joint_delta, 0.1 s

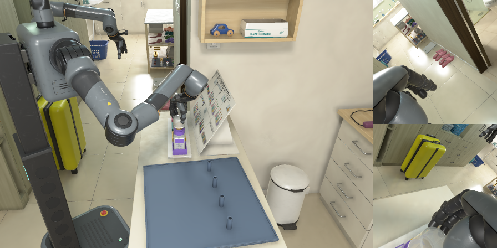R joints 1 58 1 117 95 -89 -61, 432 -300 1028, -1 0 -100, 3 100 0, 40, tips 17 17 123, 26 73 125, 6 74 124, -14 42 56. L joints 56 102 -61 109 -116 71 -98, 518 424 1118, 0 0 -100, -64 -77 0, 96, tips 17 13 122, 29 -106 123, 6 -107 125, -18 -107 121. Torso joints 785. Camera -177 -1183 1627, 51 69 -51, 81 -59 0

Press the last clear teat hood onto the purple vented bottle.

R500500500501499501500485t504535489i499482496m500481494r500500500 L500500500499500500500500
